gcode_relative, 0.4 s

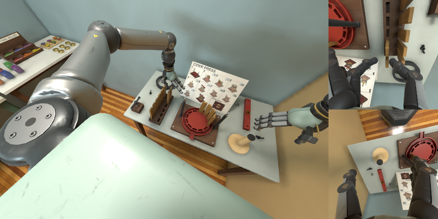R 496 -274 370, -1 0 -100, 0 100 0, 126, tips 0 -75 145, 23 74 147, 0 74 147, -23 74 147. L 611 296 216, 1 -9 -100, -3 100 -9, 26, tips 0 23 145, 23 -103 129, 0 -21 147, -23 -97 134. Base. Camera 114 37 799, 45 28 -85, 52 -85 0

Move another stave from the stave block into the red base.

T1 G91 G1 X0.7 Y-0.4 Z-0.4
T2 G91 G1 X-2.4 Y5.2 Z-23.4 A-0.4 B0.2 C4.8 S26.2
T2 M100 (ring) 0.0 -2.3 -2.1
